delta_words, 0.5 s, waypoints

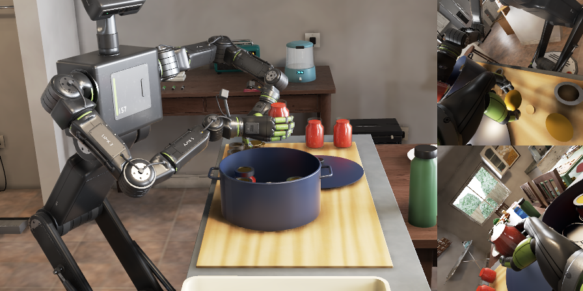R 162 608 1982, 69 8 72, 72 0 -69, 52, tips 15 13 124, 21 80 125, 4 81 125, -12 83 122, -28 84 109. L 85 743 2168, -1 100 -1, 68 1 73, 48, tips 15 -15 125, 24 -77 126, 7 -78 126, -10 -40 64, -21 -39 58. Base. Camera 1634, -2 33 94, 100 5 0

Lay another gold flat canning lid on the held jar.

R near 1 tipnear 1 cw 1 close 14t502537490i500479497m500490498r501494499l501496501 L left 7 up 115 near 65 ccw 12 close 2t500499500i500501500m500501500r500500500l500500500 B500500500
